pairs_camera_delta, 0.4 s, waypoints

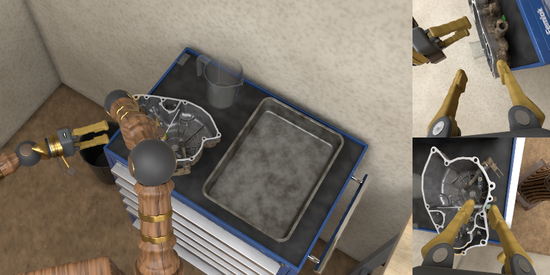R -144 7 1391, 34 43 84, -68 72 -9, 29. L -295 -13 1411, 91 -27 31, -15 49 86, 62. Camera 1377, 2 -45 -89

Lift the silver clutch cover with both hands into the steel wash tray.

R: position x=-2 y=+21 z=+42 rotation rx=+0.2 ry=-0.6 rz=-0.2 | L: position x=+32 y=+11 z=+57 rotation rx=+0.1 ry=-0.1 rz=-0.1
